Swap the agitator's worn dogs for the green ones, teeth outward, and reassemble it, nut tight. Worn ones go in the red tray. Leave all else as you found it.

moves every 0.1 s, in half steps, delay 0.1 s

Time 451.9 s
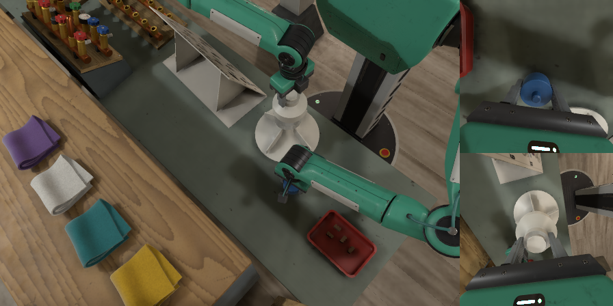C566 R520700379500600500578500563051e445623430 L521758333500600500420500560057e594674282

L502498501500500500490
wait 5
R502496501
R502498501500500500523 L501494503
L501470503
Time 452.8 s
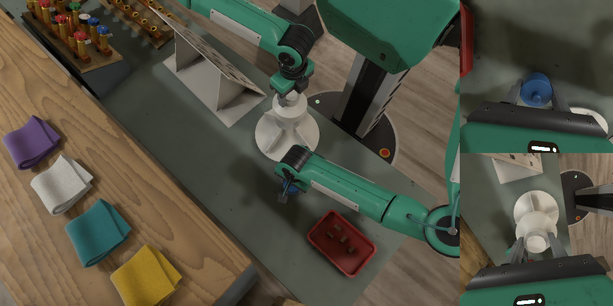C566 R520700379500600500578500563052e445623430 L521758333500600500420500560057e594674282

L500444500
L500424500
R500496504 L501416503
R497480508e499484513 L500414500
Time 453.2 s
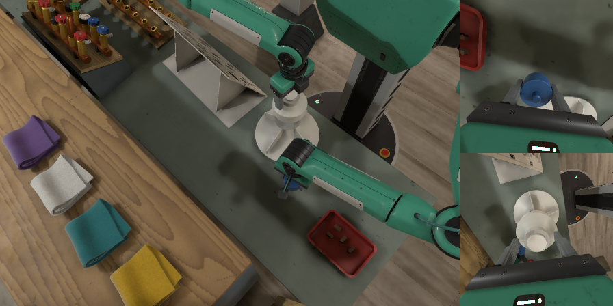C566 R520700379500600500578500563074e445623430 L521746333500600500420500560057e595669281

R492462512 L500414500
R474450526 L501414506
R451446542 L500414514
R430450560 L499412531
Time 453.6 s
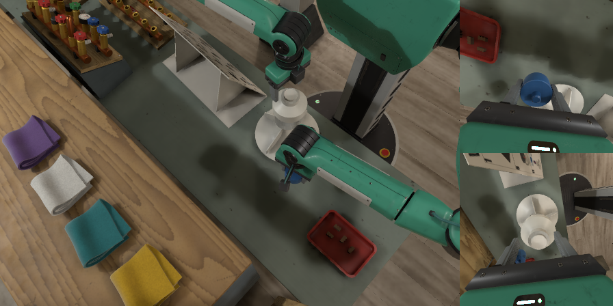C566 R516692383500600500578500563074e444619436 L521728334500600500420500560057e595660278

R417458573e479498646 L498408547
R408476579e486514658 L498406563
R407490581e496530657 L497406572
R406498582e509540656 L499408575
